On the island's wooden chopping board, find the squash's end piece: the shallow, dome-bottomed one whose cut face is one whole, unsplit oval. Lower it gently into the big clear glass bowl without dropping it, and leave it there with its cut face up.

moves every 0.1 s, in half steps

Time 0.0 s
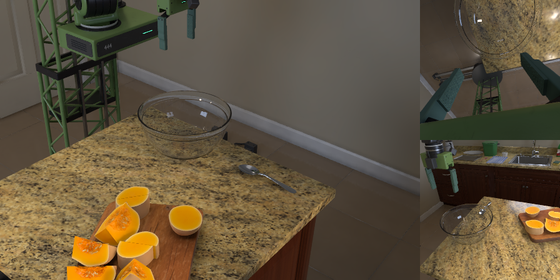C531 R484643617500600500436500423104e441501690

hold
B500495495
B500483483
B500468468
B501457457
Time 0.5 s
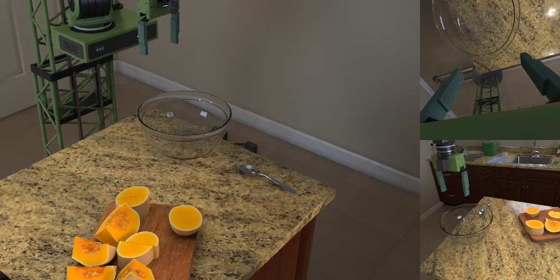C531 R468643604500600500431500428104e433501682

B502452453
B503455456
B504465465
B504481479
hold
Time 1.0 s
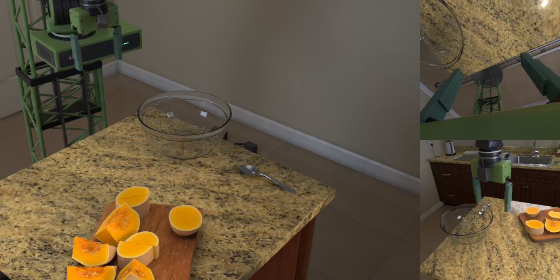C531 R435643580500600500422500437104e408501660

hold
hold
hold
hold
hold
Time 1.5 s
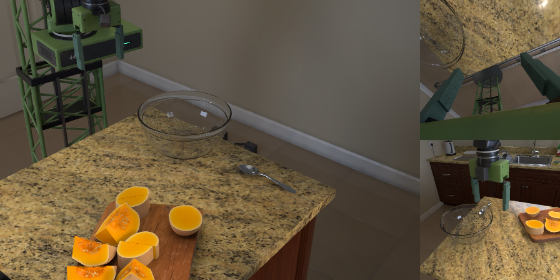C531 R436643581500600500423500437104e408501660

hold
hold
hold
R508506488500502500490
R518512474500504500500
R529522459500506500500
